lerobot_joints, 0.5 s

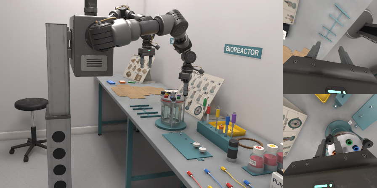R joints 105 -11 -135 65 -50 32 -153, 600 -10 201, 0 0 -100, -57 -82 0, 25. L joints 121 44 -119 121 -73 15 97, 455 307 308, 0 0 -100, -92 -39 0, 60. Torso joints 805. Base. Camera -116 -1385 552, 30 92 -24, 95 -30 5
{"right_j1.pos": 104.9, "right_j2.pos": -10.9, "right_j3.pos": -134.6, "right_j4.pos": 65.4, "right_j5.pos": -50.3, "right_j6.pos": 31.8, "right_j7.pos": -153.4, "right_grip.pos": 23, "left_j1.pos": 121.1, "left_j2.pos": 43.6, "left_j3.pos": -119.3, "left_j4.pos": 121.2, "left_j5.pos": -72.7, "left_j6.pos": 15.4, "left_j7.pos": 97.2, "left_grip.pos": 54, "t1.pos": 805.5, "forward.pos": 0.0, "left.pos": 0.0, "turn_left.pos": 0.0}

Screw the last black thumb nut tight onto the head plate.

{"right_j1.pos": 101.1, "right_j2.pos": -9.3, "right_j3.pos": -126.2, "right_j4.pos": 61.8, "right_j5.pos": -60.3, "right_j6.pos": 27.0, "right_j7.pos": -130.4, "right_grip.pos": 13, "left_j1.pos": 121.0, "left_j2.pos": 43.5, "left_j3.pos": -119.3, "left_j4.pos": 121.2, "left_j5.pos": -72.6, "left_j6.pos": 15.3, "left_j7.pos": 97.2, "left_grip.pos": 54, "t1.pos": 806.5, "forward.pos": 0.1, "left.pos": 0.0, "turn_left.pos": 0.0}
